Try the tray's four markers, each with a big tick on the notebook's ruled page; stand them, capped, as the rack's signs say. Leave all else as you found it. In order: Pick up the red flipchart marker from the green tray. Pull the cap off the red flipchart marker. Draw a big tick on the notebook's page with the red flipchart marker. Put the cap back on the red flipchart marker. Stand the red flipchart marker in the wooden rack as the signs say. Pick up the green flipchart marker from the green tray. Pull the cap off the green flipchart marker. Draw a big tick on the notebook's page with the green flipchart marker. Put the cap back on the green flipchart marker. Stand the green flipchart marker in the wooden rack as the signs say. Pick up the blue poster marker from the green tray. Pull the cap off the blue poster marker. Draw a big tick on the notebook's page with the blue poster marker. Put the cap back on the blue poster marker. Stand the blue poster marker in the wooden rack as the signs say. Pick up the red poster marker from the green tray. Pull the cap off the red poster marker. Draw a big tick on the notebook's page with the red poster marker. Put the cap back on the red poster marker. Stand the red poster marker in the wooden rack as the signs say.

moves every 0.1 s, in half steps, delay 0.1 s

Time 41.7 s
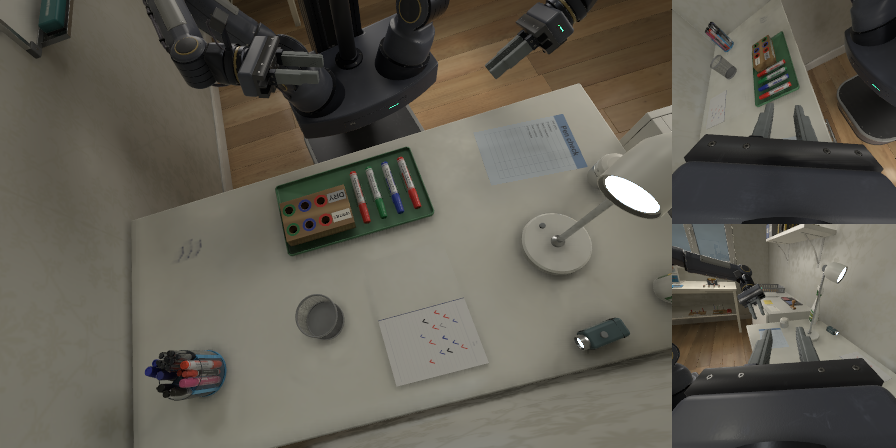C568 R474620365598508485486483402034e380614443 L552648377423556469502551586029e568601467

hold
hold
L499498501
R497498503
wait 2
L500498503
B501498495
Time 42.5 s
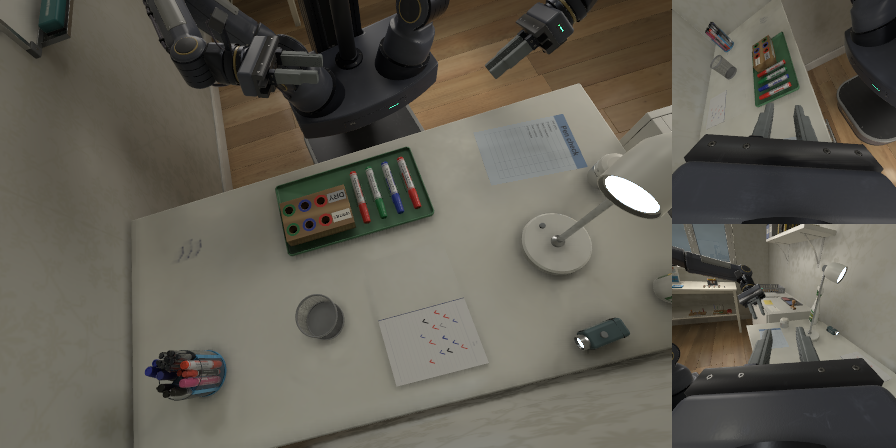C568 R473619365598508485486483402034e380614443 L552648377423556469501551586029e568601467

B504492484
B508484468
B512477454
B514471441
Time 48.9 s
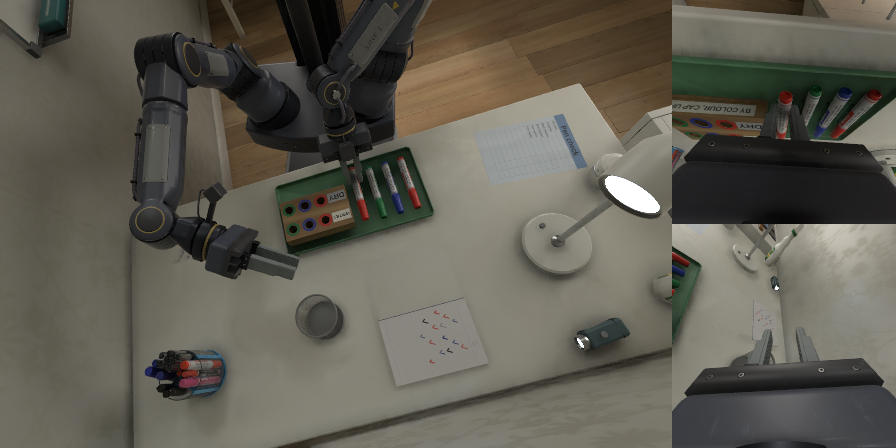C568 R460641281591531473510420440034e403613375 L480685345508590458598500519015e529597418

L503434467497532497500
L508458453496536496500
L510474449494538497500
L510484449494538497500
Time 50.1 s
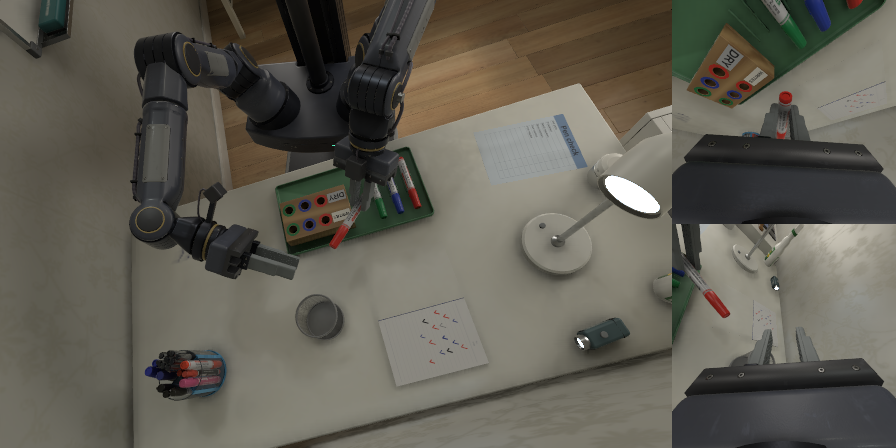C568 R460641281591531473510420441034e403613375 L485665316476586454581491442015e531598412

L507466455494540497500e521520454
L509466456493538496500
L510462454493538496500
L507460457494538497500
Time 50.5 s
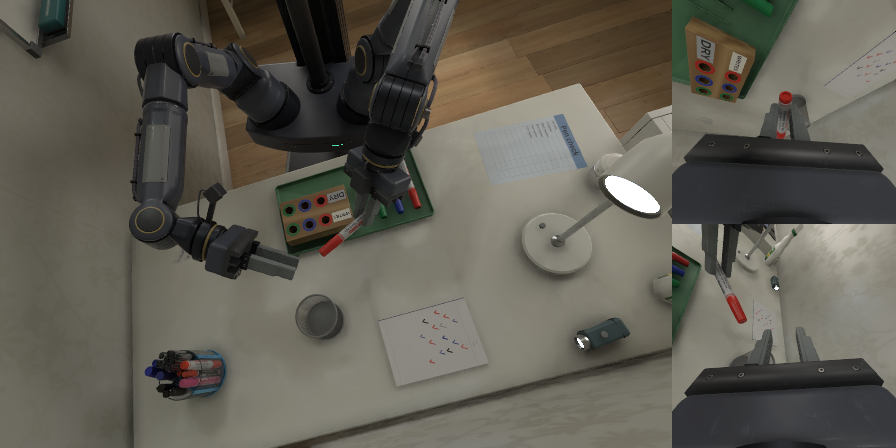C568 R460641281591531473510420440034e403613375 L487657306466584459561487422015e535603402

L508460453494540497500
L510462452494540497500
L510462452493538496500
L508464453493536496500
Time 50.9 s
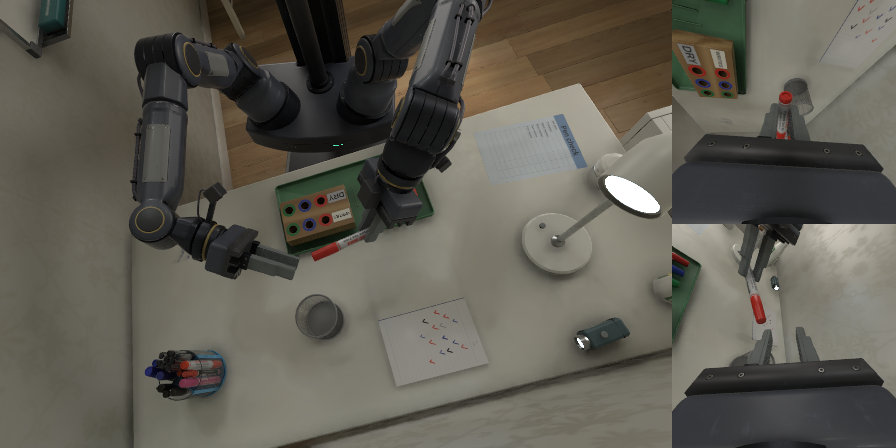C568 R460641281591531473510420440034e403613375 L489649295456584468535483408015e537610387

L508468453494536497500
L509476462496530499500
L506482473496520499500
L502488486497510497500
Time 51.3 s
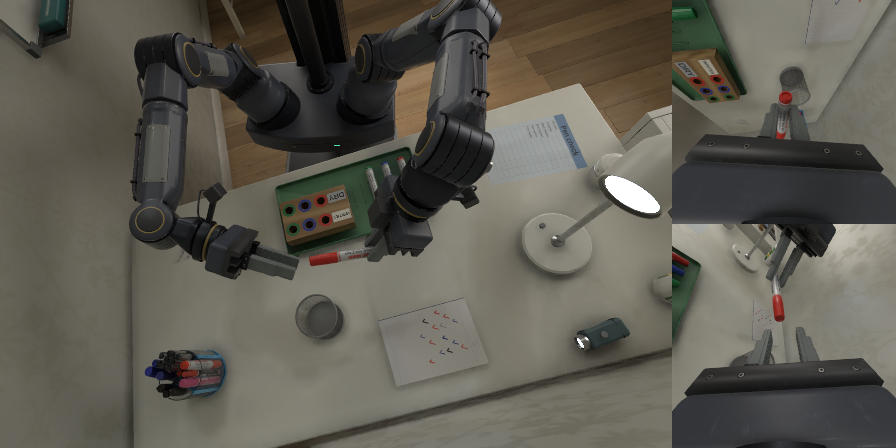C568 R460641281591531473510420440034e403613375 L491643286451584476512479403015e533618373

hold
hold
hold
R520496505499500504500
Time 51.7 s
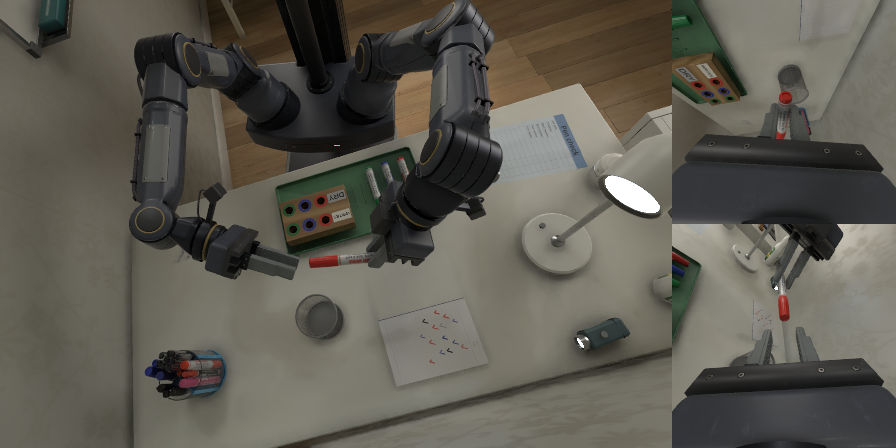C568 R460641281591531473510420441034e403613375 L491643285451584477509478403015e532619372

R541496506499500507500
R551498507
R547502506
R541500506e528504499
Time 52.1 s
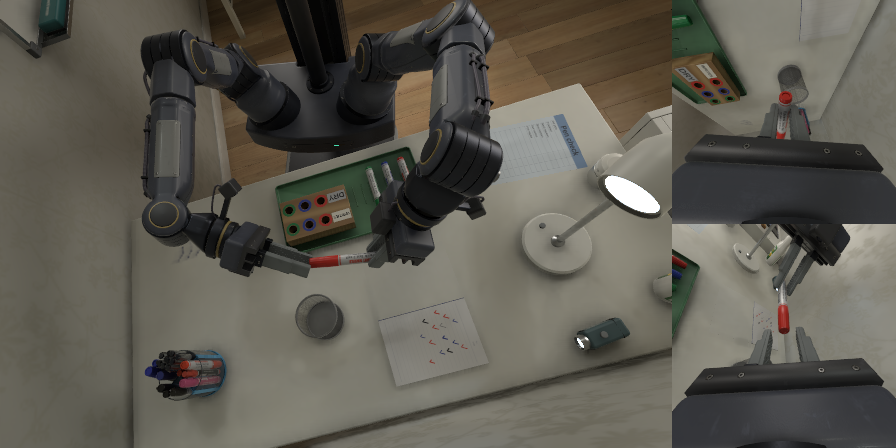C568 R468641282590534473512420441034e408613376 L491643285451584477509478403015e532619372

R536502506e525504499
R521502504
R506498503
hold
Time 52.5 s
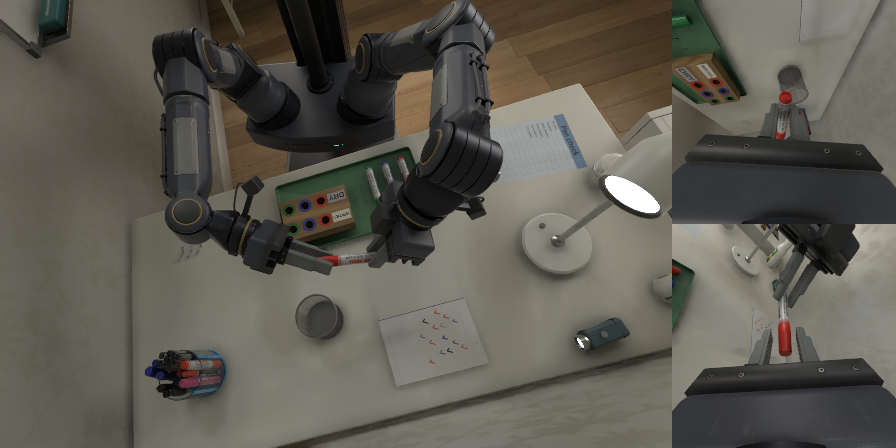C568 R475641282590534473512420441034e411613376 L491643285451584477509478403015e532619372

R497498503500500500466
R499498501
hold
hold
hold
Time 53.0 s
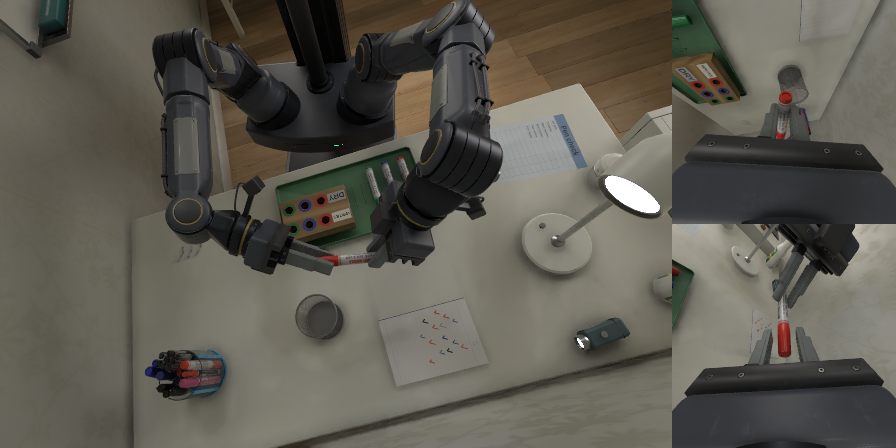C568 R475641282590534473512420441019e411613376 L491643285451584477509478403015e532619372

hold
R496498502 L500498503
R483496501 L513500504
R469496501499500501500 L528502505
R459500500496498504500 L545504504
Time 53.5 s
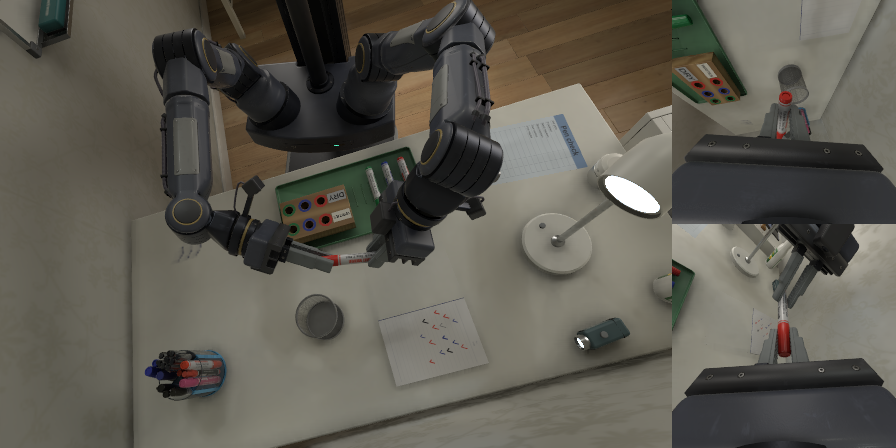C568 R474641282590535473513420441016e410613376 L493643285451584477509478403015e533619372

R473504508492494509500 L537502505
R499512513485490516500 L531504502494506495500
R519518515479486522500 L530508498488510489500
R530524512478484526500 L522510494483514484500
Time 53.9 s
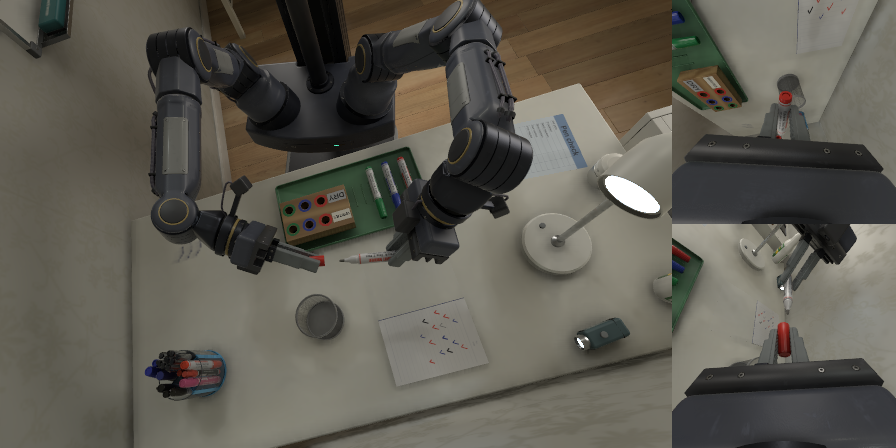C568 R470643283588540475523417449016e410613376 L501644285452584475506475403015e536619374

R530524506478486526500 L515512490478516479500
R531522502477486525500 L510512487477518478500
R531522499477484525500 L510512487478518477500
R530522498477484525500 L510512487478518477500
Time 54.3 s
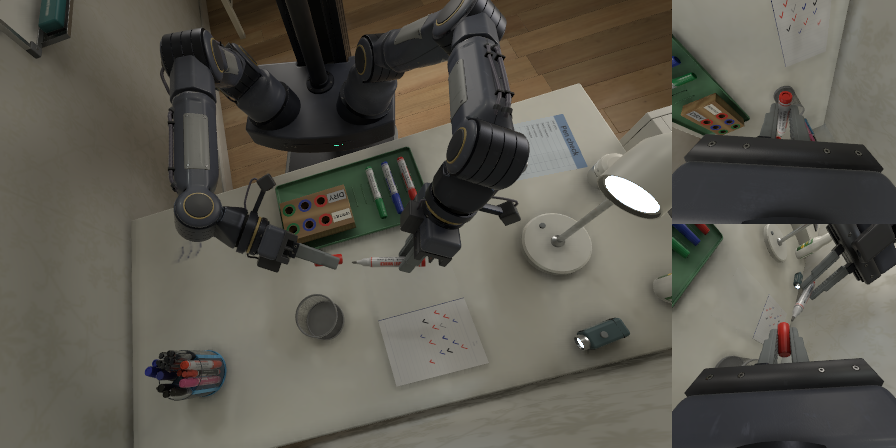C568 R477648284582552477544417467016e417615375 L504647282462586468489461409015e537618376

R528520499477486525500 L508510488477518478500
R526520502477486525500 L508510488477518478500
R527520503477484525500 L510510487475518477500
R524520506478484526500 L510508487477518478500
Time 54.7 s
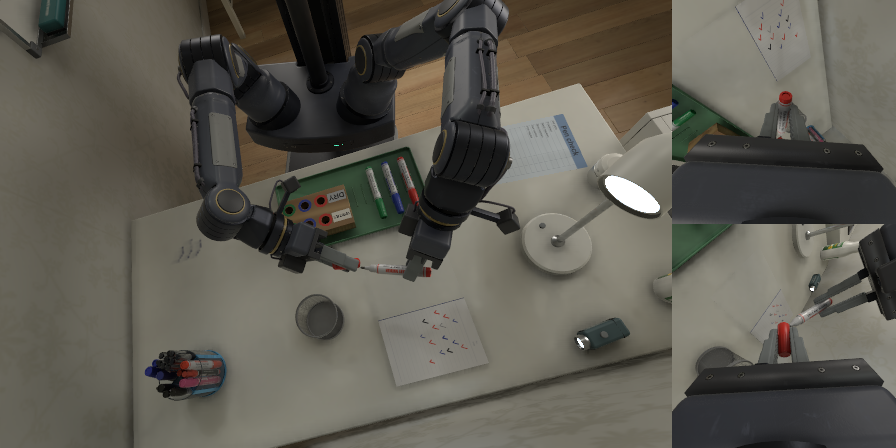C568 R483653284574563476562423487016e423618375 L507650279471586457469450419015e538615380

R523518511478486526500 L508508488477518478500
R520520516478486523500 L508508488477518478500
R519520521478484523500 L507508490477518478500
R516518524477484525500 L505508489477518478500
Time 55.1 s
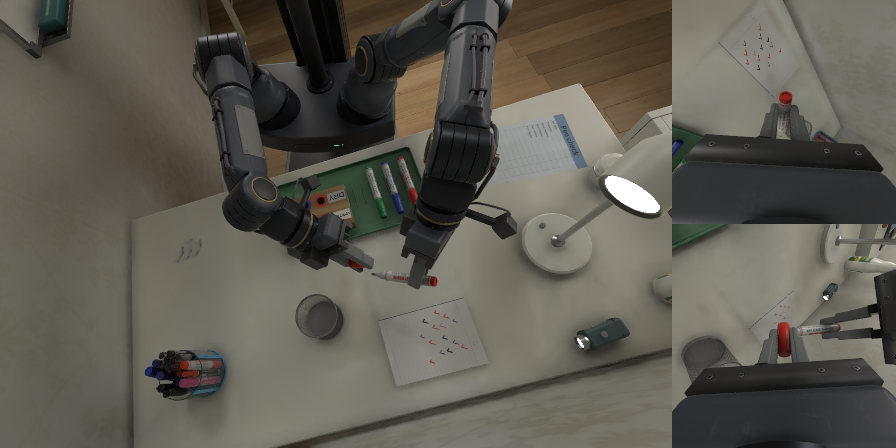C568 R489658286564572473576435507016e430617378 L509652276479581446450443434015e540614384

R515518528477486525500e535488536 L508506488477518478500
R514518532477486525500 L508506488478518479500
R514520535478486526500 L508508488478518479500
R512520534480486525500 L507510487477516478500
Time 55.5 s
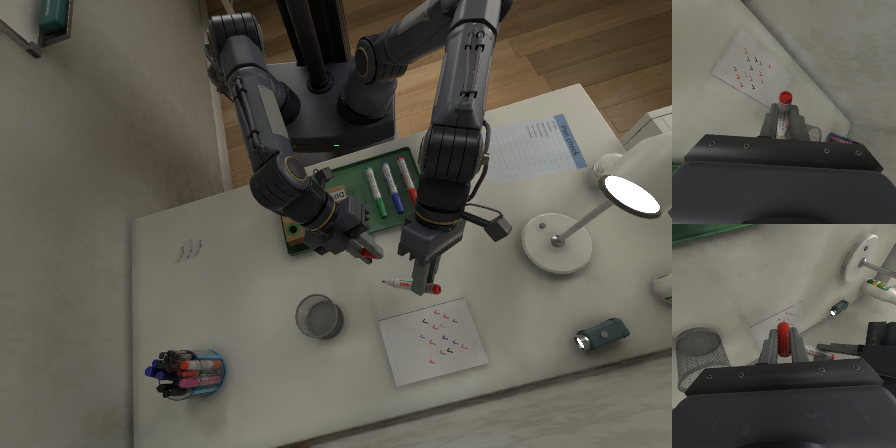C568 R492663292553578466585454526016e436614387 L511655273483575436433443452015e541613387

R512522534478484523500 L505510486477516478500
R511526532477484525500 L505514483477518478500
R511532527478486523500 L505518483478518479500e515512495
R512540514481488523500 L502524480480516481500
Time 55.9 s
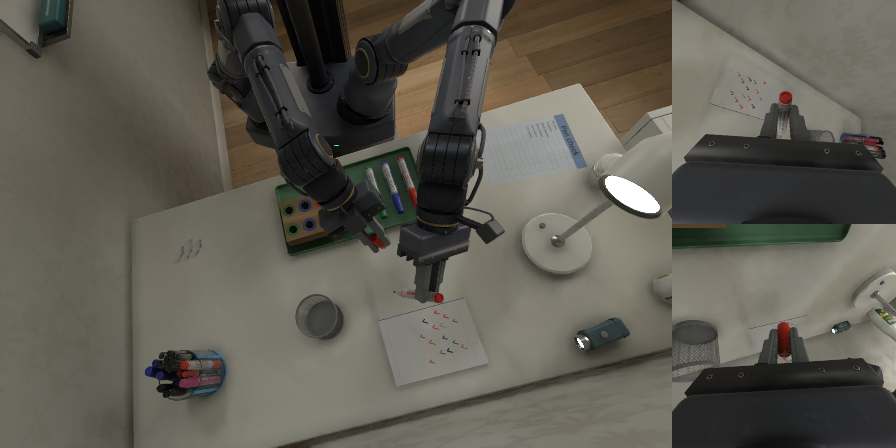C568 R495668298543580458587476542016e441612396 L513658269485565425419449471015e544614388

R511550502481486523500 L498530476480516481500
R512560490479486522500 L494542472480516481500
R512564478482488519500 L493546469481514482500
R509556479485490516500 L494540475484512485500
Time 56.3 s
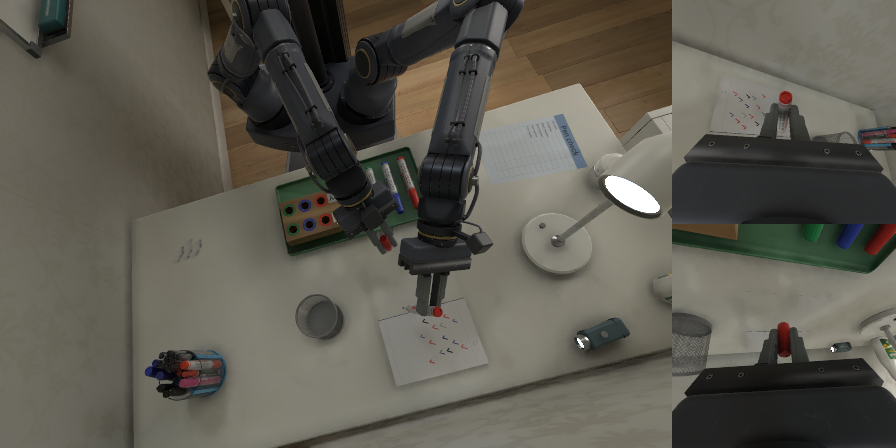C568 R498680298534580451585497553016e448617396 L512666263485556418410458488015e544617383

R507546481488492513500 L494532480488510486500
R503522491 L494516492
hold
hold
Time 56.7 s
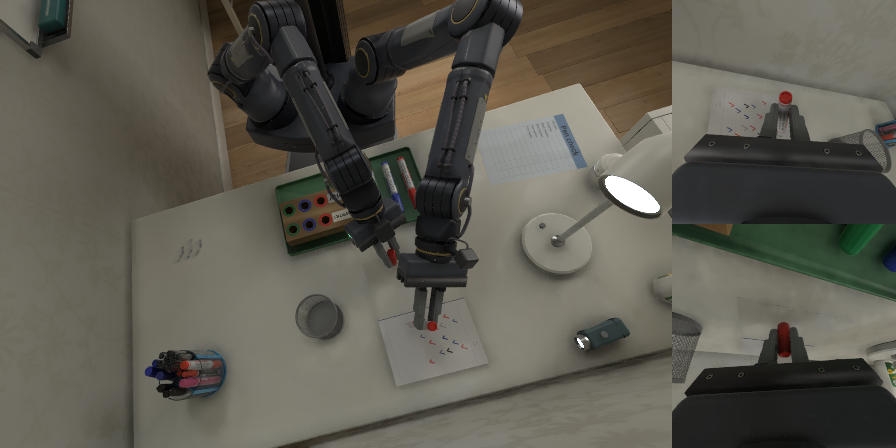C568 R500688294530579447582507557016e451620395 L512672259484551416407465496015e543619380

hold
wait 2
L499496501
hold
hold
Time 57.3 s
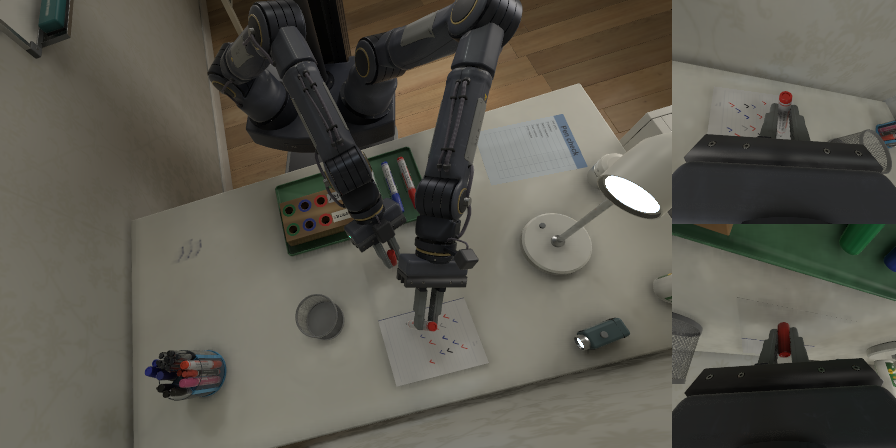C568 R500688294530579447582507557016e451620395 L512672259484551416407464496015e543619380

hold
R500508503 L500506503499500501500
R503516506 L503514503
R502520504 L503516503
R500514503 L500510503
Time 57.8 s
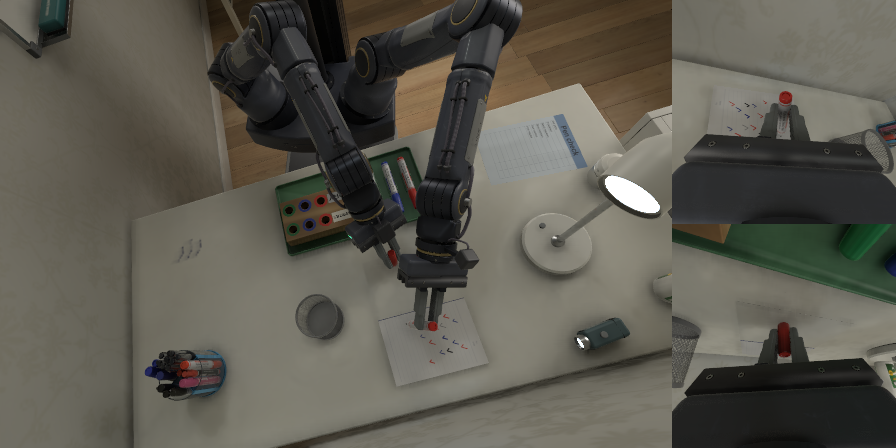C568 R500691294530579447582507556016e452621394 L512674259484551415407464496015e543619380

R499508501
hold
hold
L493504496
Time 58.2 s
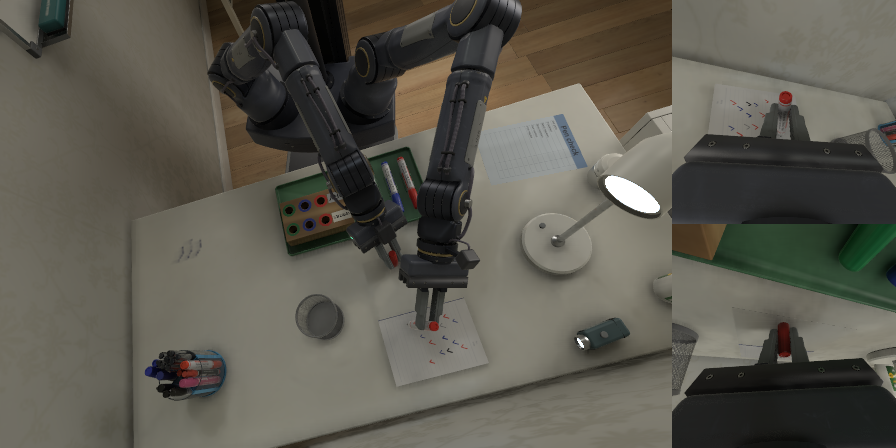C568 R500692294530579447582507557016e452621394 L512674259484550415407464496015e543619380

L487502490
L485502486
L487502485
L488502486
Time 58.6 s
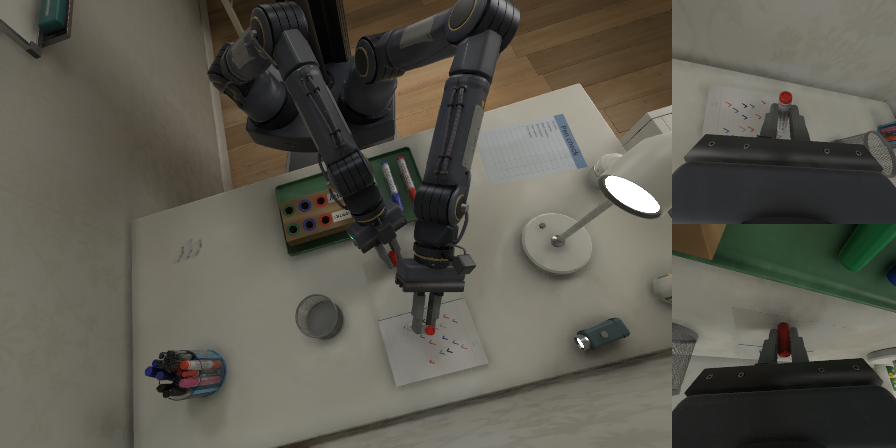C568 R500692294530579446582507557016e452621394 L510674257484551415407464496015e542620378

L488502486
L491502492
L497502497
L507502496
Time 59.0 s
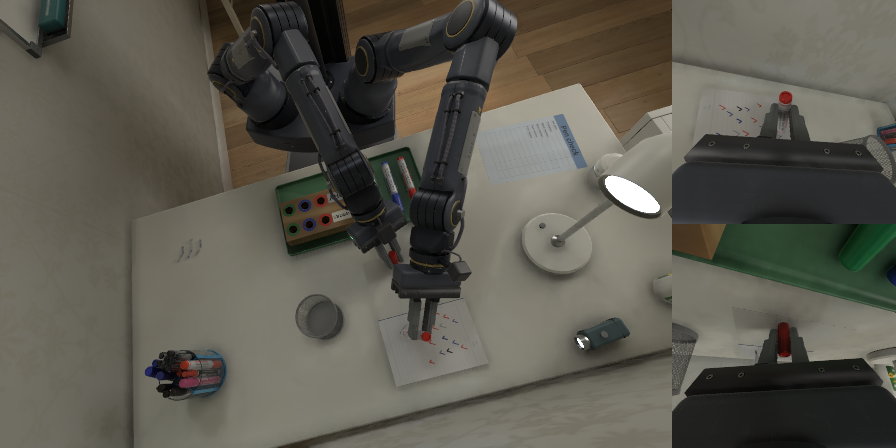C568 R500692294530579446582507557016e452621394 L509674255484551415407464496015e541621376

L517502491
L525502491
L527502492
L527502492
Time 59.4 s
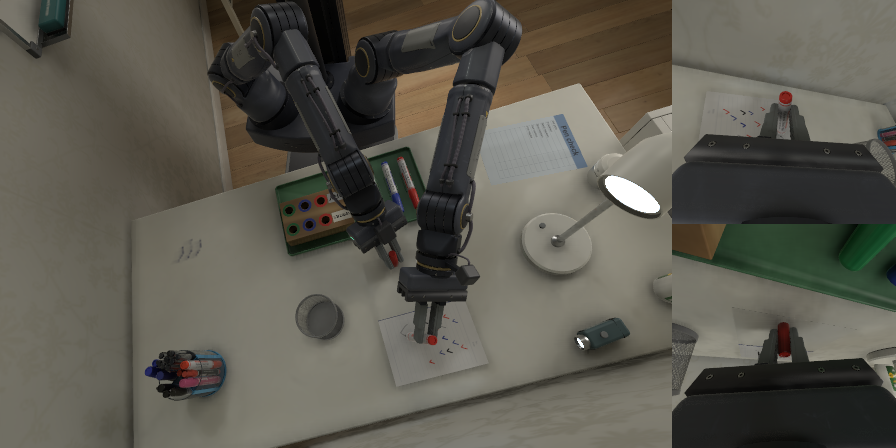C568 R500692294530579447582507557016e452621394 L512674253483550415407463497015e545624375

L528502491
L527502492
L528502491
L527502492
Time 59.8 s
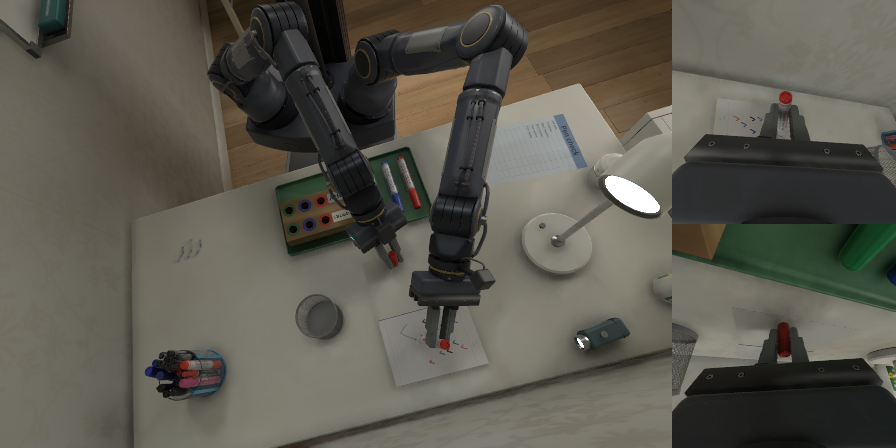C568 R500692294530579446582507557016e452621394 L517674251483550415407463497015e548628375

L524502492
L515502495
L508500500
R497502503 L504492507503498500500
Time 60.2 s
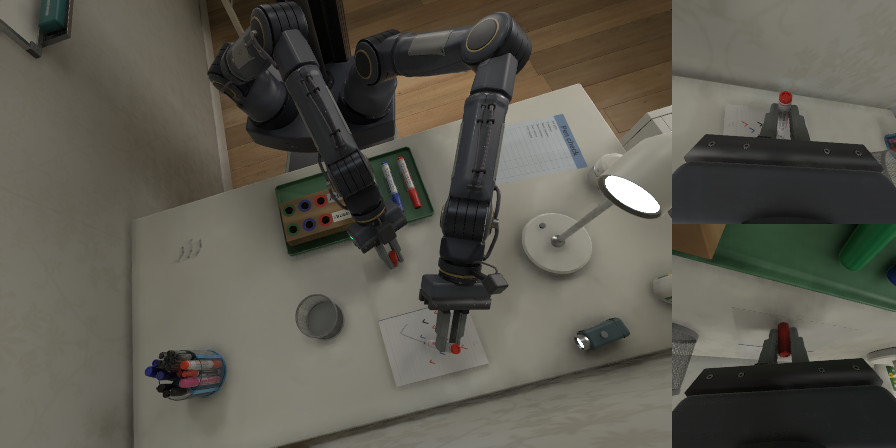C568 R500692294530579447582507557016e452621394 L521674250483550415407463497015e550630374

R497500503e507504504 L503480511504496501500
R496490507501502499500 L502460518507494507500
R493474513504504496500 L502446527512492511500
R491446519508506491500 L502436535516488515500
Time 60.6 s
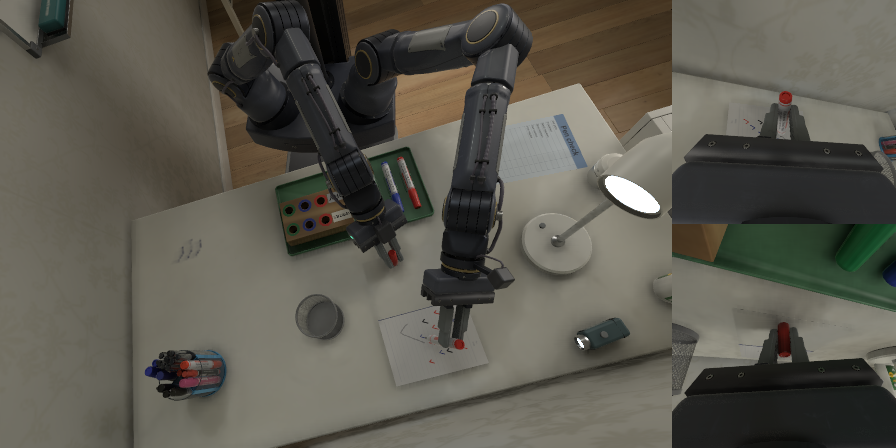C568 R500690296531579447583505555016e452620396 L522668253484555418409459490015e550627378

R487426526512508487500 L501432540519484518500
R481414529516512480500 L497442538520484519500
R478412529520514475500 L495458534520484519500
R478430520523514475500 L492476526520484519500
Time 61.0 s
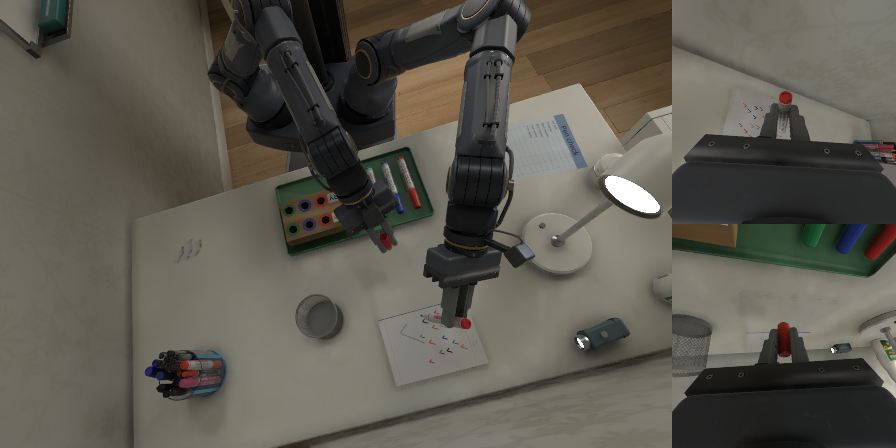C568 R496673301537580454587487548016e444611399 L522656261485564425418450473015e547620382

R476448511523514475500 L491486524522482521500
R475464504525516474500 L491490524522482521500
R477474501522516474500 L489490523520484519500
R477476498522516474500 L489490523520484519500
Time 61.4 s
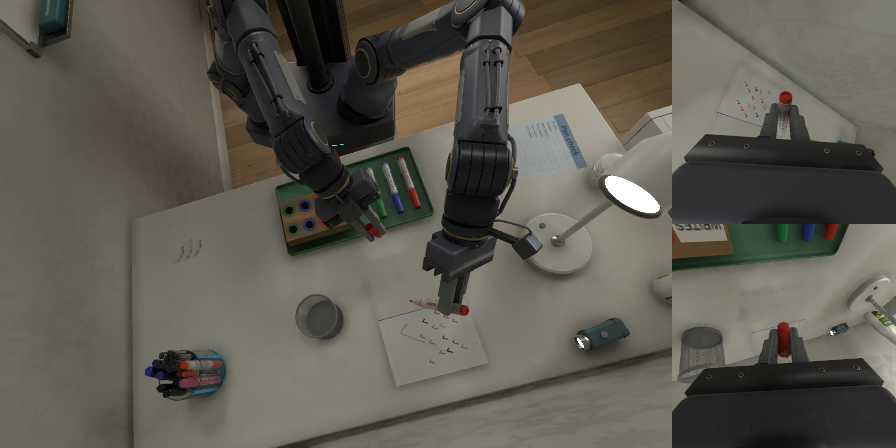C568 R492664302548579463587463533016e435607397 L520654266484573434431444455015e544619382

R479478496522516474500e474498481 L489490523520484519500
R479478494523516472500e475500480 L489490523519484521500
R481478493523514475500 L488490522520484519500
R479476491523514475500 L488490522522482521500
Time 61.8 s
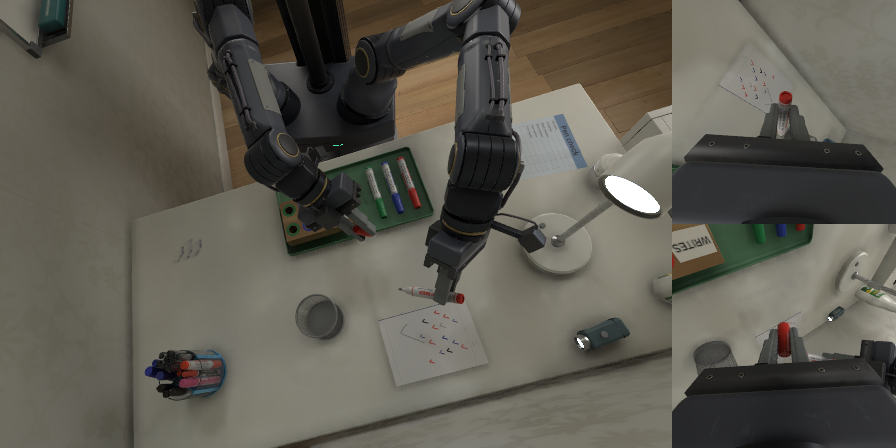C568 R487660301559575470580442515016e430607393 L518652270480580443446442438015e542618380

R480478489522516474500 L489490523520484519500
R483478486522516474500 L489490523520484519500
R484478485523516472500 L489488523522484521500
R485478481522516474500 L488490522520484519500
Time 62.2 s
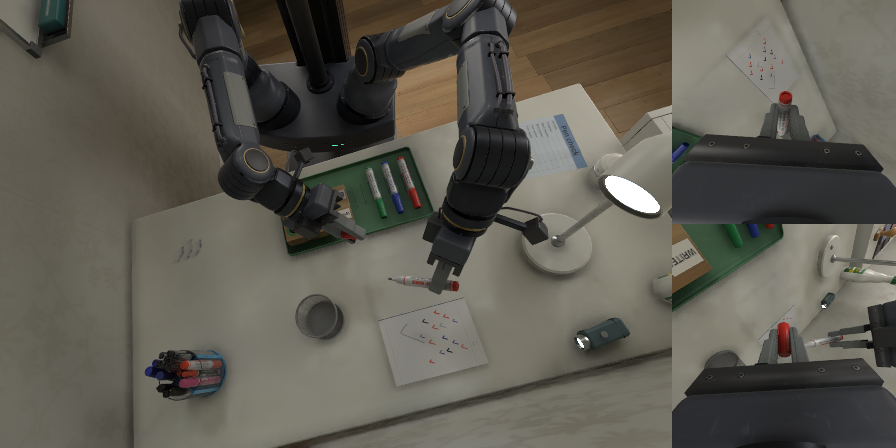C568 R484655297570567475568427495016e424607388 L516650275474585453463447424015e540619378

R485476478522516474500 L487490523519484521500
R487476476522514474500 L488488524519484521500
R487478476522514474500 L489488523520484519500
R485476475522516474500 L487488523522484521500
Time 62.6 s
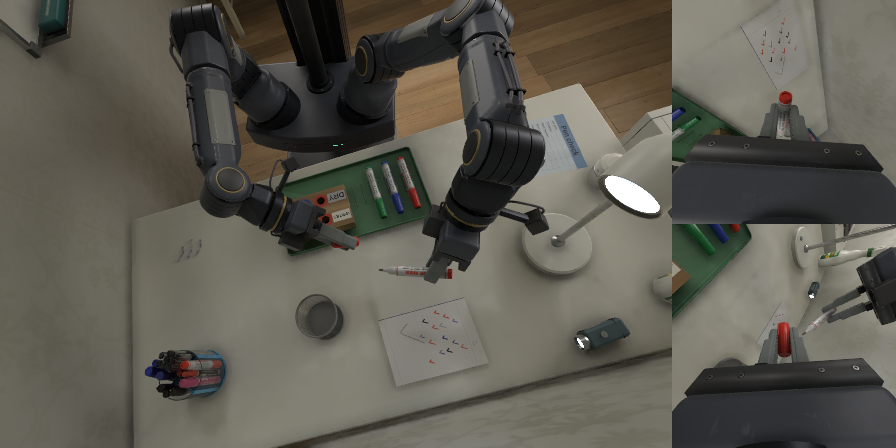C568 R481651292579557477551418474016e419610382 L514648279466586462481455413015e540619377

R485474475523516475500 L487486523520484519500
R485474475525516474500 L487486523520484519500
R484476476522516474500 L484488523520484519500
R480474478522516474500 L477488519519484518500
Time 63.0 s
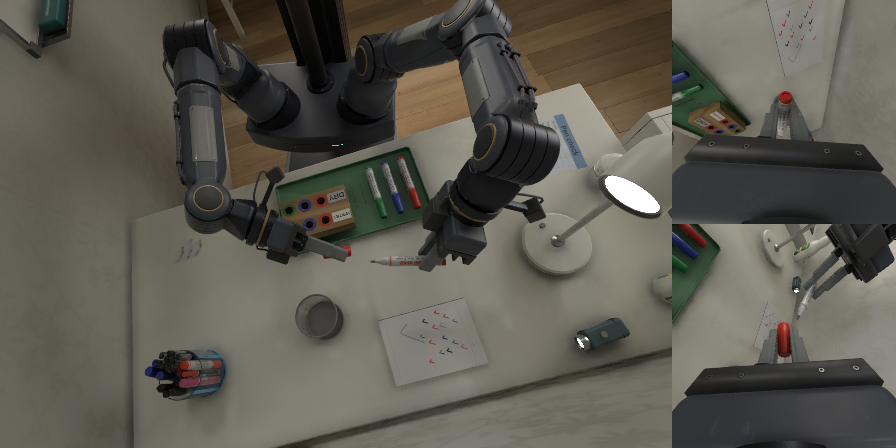C568 R478646286586545476531417455016e415612378 L511646284457586471498467405015e539620375

R480472481522514474500 L468488514517486516500
R483478486516512480500 L463492507513490512500
R487486490511508486500 L462494503507494510500
R491490497507504493500 L476494502504496507500
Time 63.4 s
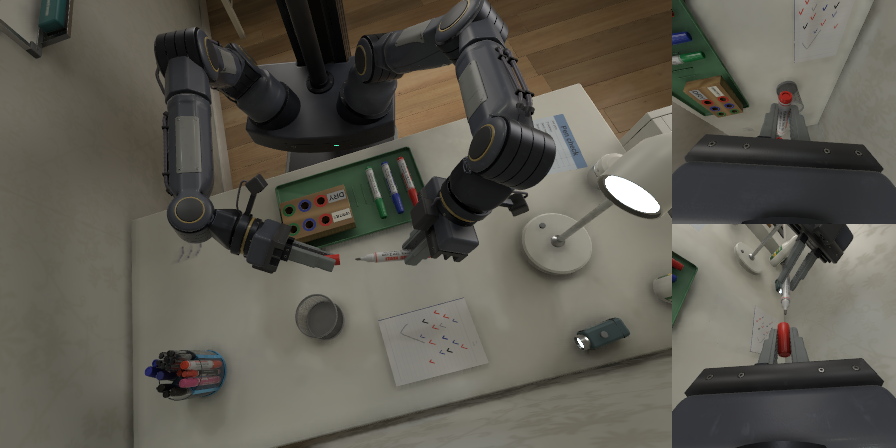C568 R475641282590535473514420442016e411613376 L504644285451584476509477403015e537620374

L490496502
L497498503500500500500
hold
hold
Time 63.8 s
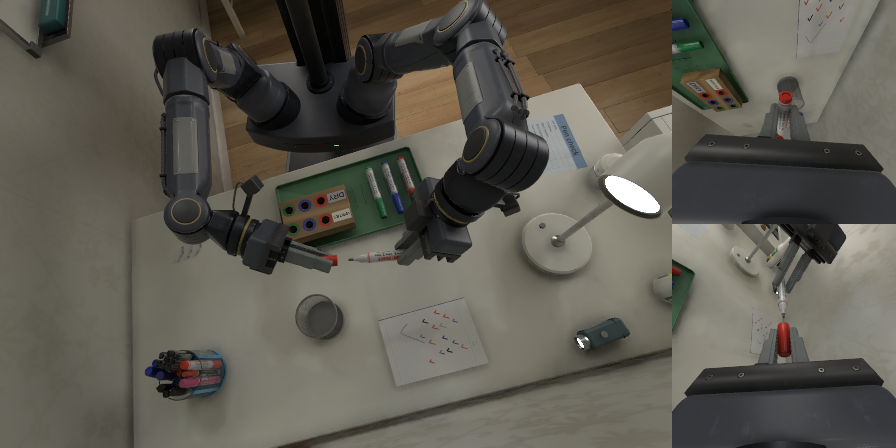C568 R474641282590535473513421441016e411613376 L503644285450583476510479403015e537620373

L499498501
L492498500
L482498499500502500500
L473496499
L470496499499502499500
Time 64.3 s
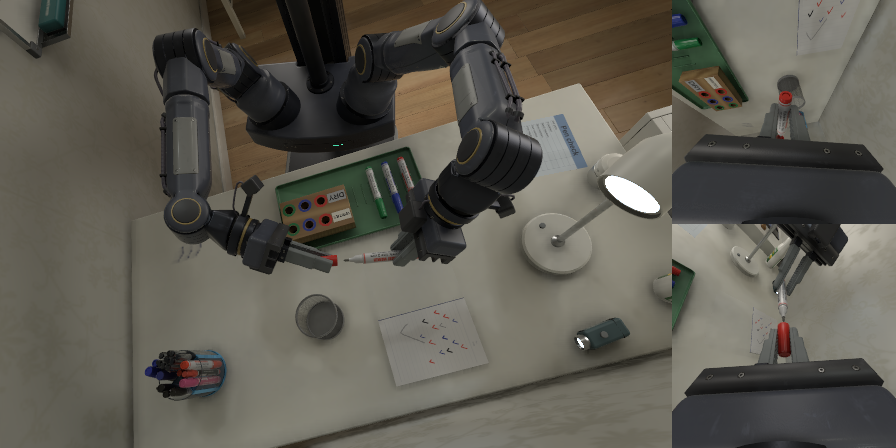C568 R474641282590535473513421441016e411613376 L500644285450583477509479403015e535620372

L467494500
L465494500
L462494500
L460494501
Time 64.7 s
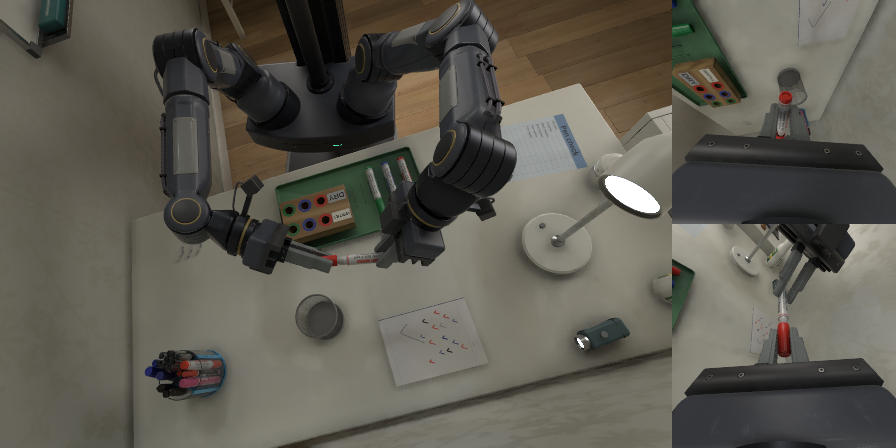C568 R474641282590535473513421441016e411613376 L492643284450584477508478403015e532620371

L462494500e488506486
R502498504499500499500 L460494501
L460494501
hold
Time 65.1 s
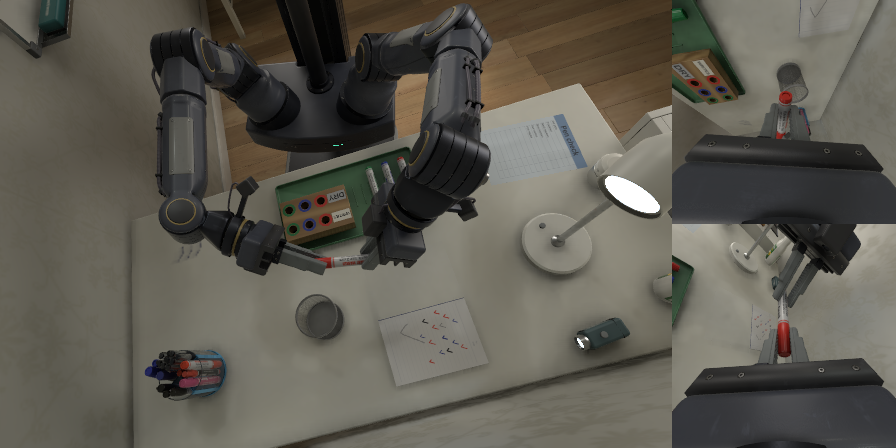C568 R471641281589535471512420441016e410613376 L488642284453585476509478403015e530620370

L475496504500504506500
hold
hold
L490498505
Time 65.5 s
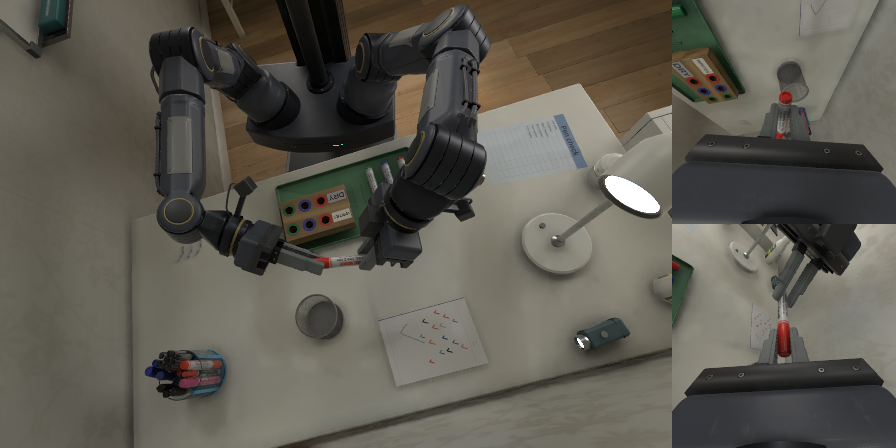C568 R471641281589535471512420441016e410613376 L488642284452585477509478403015e530620370

L506500505
L514502505
R514500505 L517502505
L510500504
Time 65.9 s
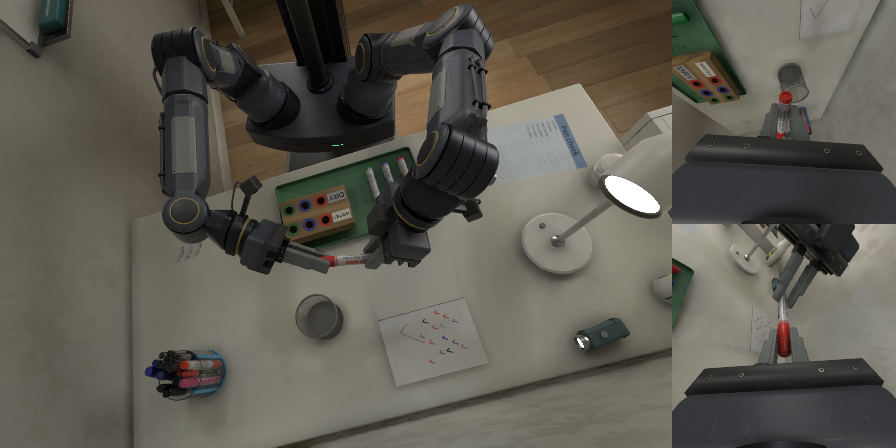C568 R474641282590535472512420441016e411613376 L491643284450584477508478403015e532620370

L506498503
hold
hold
L501498501500500500514
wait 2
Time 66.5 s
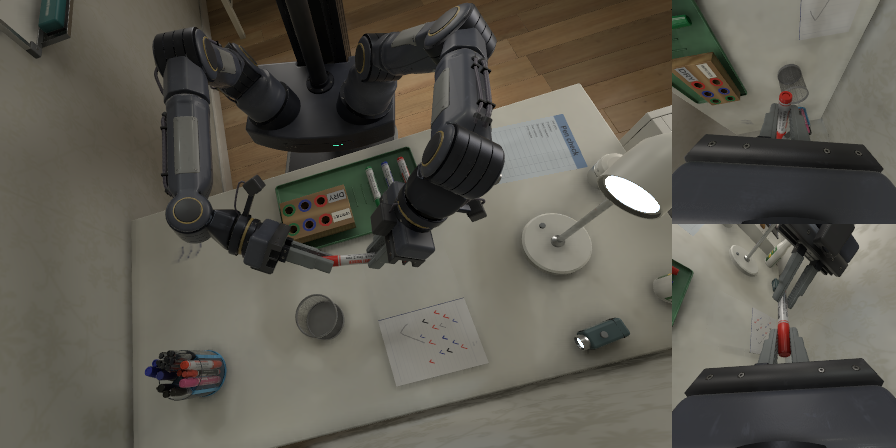C568 R475641282590534472512420441016e411613376 L491643284450584477508478403018e533620370

hold
R494496503 L504500504
R473496502e496502499 L526502505
R453494503499498501500e487498499 L550504508
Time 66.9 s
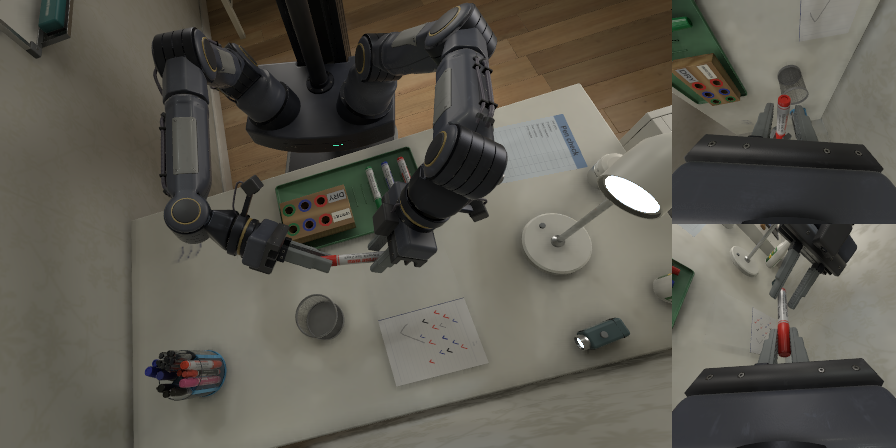C568 R472641282590534473512420441016e411613376 L494643284450584477508478403029e534621371

R452496516493492510500e483494503 L560510521501492501500
R461500529485486519500e488490510 L553514534501482501500
R478504535481482523500e499492510 L522516540503472503500
R492504529481480523500 L488514539506464503500
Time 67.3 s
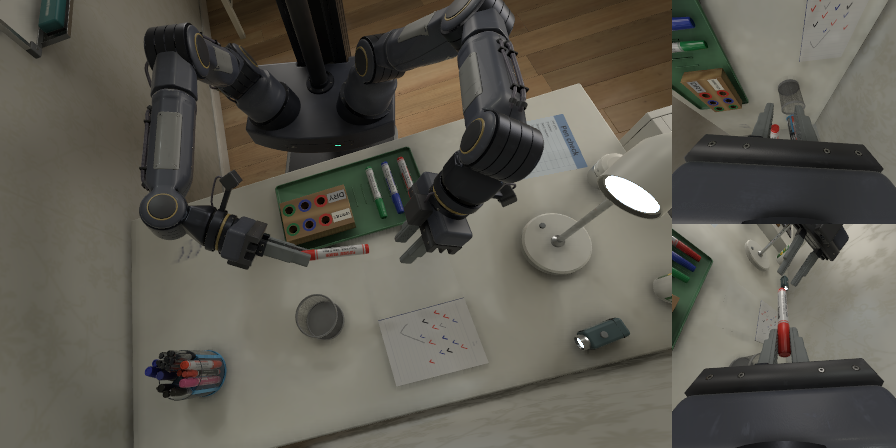C568 R464641287588542477527417450016e408611379 L504646290452583472520480404029e542617382

R495506523480480525500 L471516533506462503500
R493506519481480526500 L468516528506462503500
R495504517481478526500 L467516526506462503500
R496506516481480523500 L468516525506462503500
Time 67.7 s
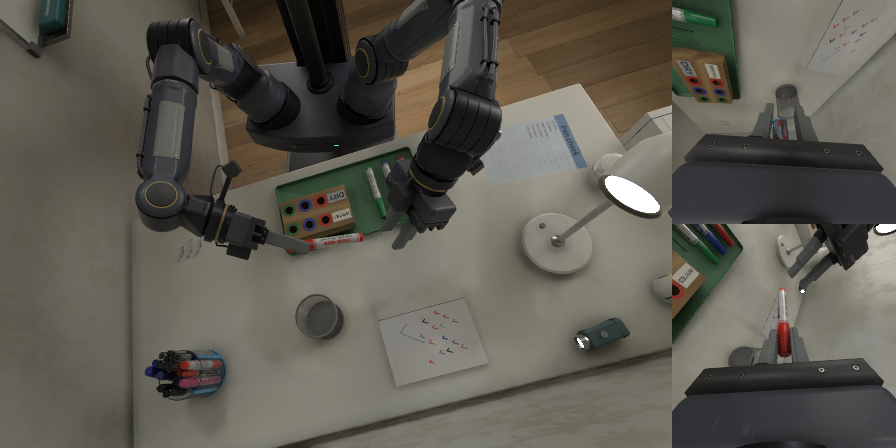C568 R463642291581556483549419468016e410611379 L498650296460584463548485413029e540608394

R495506517481480523500 L471514528506462503500
R493504519480480525500 L473514532506462503500
R495506520480480525500 L474514539504464501500
R495506523480480525500 L479516546506462503500
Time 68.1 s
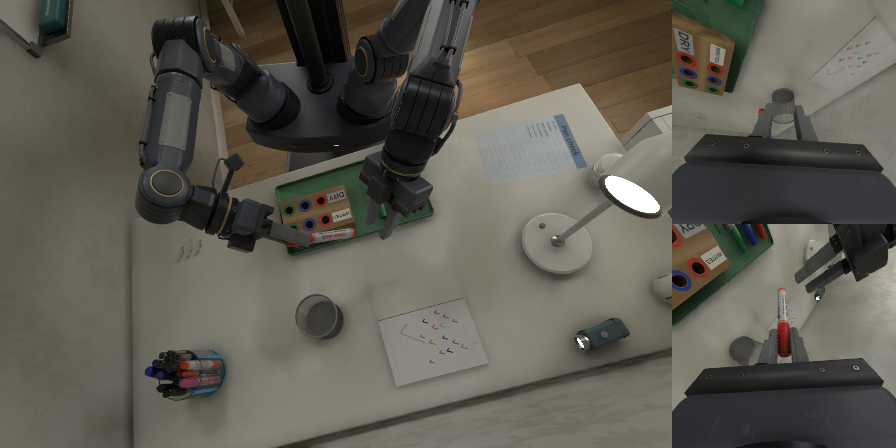C568 R463644294573567486566426489016e413610381 L492654303470585457570489430029e535603402

R495504528482480525500 L482514554506462503500
R497504533482480525500 L486514561506462503500
R495504537480480525500 L489514570506462503500
R494504541480480525500 L492516578506462503500
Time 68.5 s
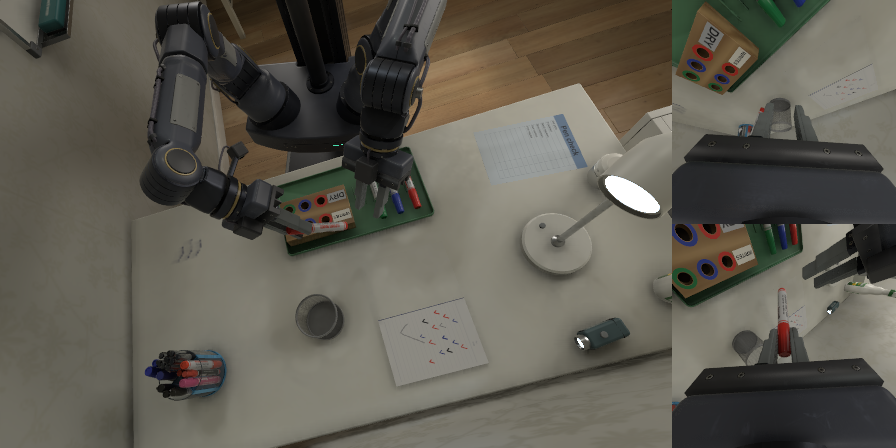C568 R462645300561578485579440510016e415606387 L489657315481586453587493452029e531598415

R496504548480480525500 L494516585506462503500
R496504551480480525500e513472556 L496516589506462503500
R496502554481480526500 L496518592506462503500
R496502557481480526500 L497522591507462504500
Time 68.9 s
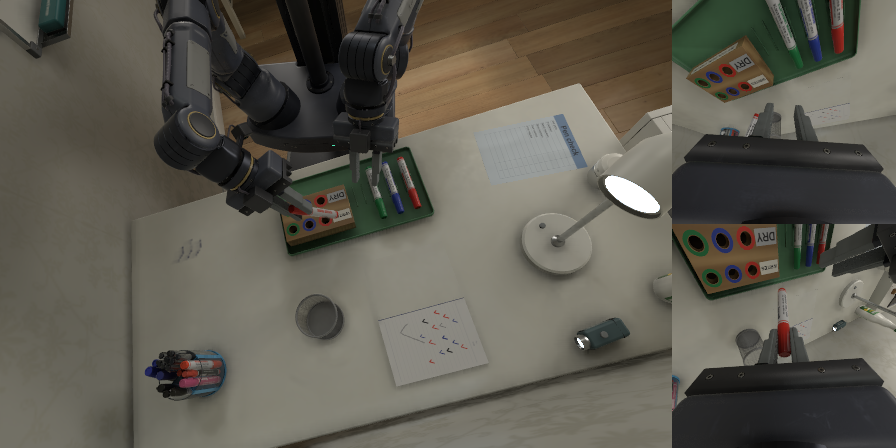C568 R461646311548585481586458530016e417600399 L488661334493587452598496478029e527596431

R496504560481480523500 L498532584507462504500
R498504561481482523500 L501542566506462503500
R498504561481480526500 L501560545506462503500
R499506557484480526500 L502570524506464503500
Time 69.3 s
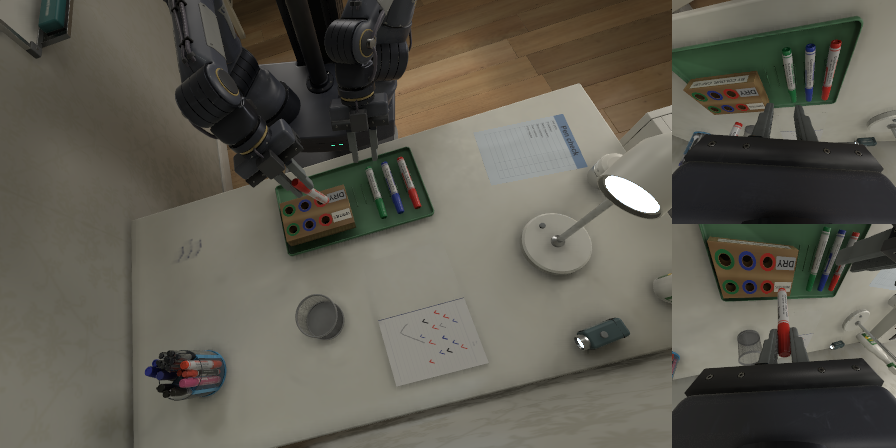C568 R461648324535590475586480548016e415595413 L488671348504589455600499507029e525596438

R501516540492482526500 L500564508506470503500
R506528522502486527500 L500546503503478503500
R510536504511488527500 L499524501
R511538491516492524500 L499506501
